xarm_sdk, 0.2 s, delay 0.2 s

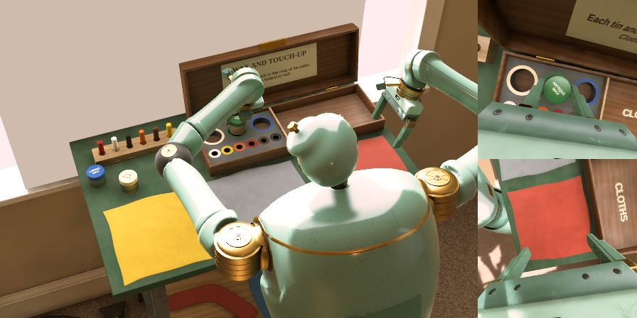R 443 -283 936, 0 34 -94, 100 1 1, 110. L 683 61 877, 42 1 -91, 1 -100 0, 49. Base. Camera -763 533 2272, 66 -22 -72, -33 -94 -2
right.set_servo_cartesian([443.1, -283.0, 935.6, 179.5, -20.0, 90.8])
right.set_gripper_position(850)
left.set_servo_cartesian([683.3, 60.7, 877.1, -179.7, -24.8, 0.4])
left.set_gripper_position(376)
base.move(0.0, 0.0, 0.0)

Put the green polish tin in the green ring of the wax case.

right.set_servo_cartesian([443.2, -282.9, 935.6, 179.5, -20.0, 90.8])
left.set_servo_cartesian([683.7, 60.6, 860.2, -179.6, -24.9, 0.3])
left.set_gripper_position(300)
base.move(0.0, 0.1, 0.0)
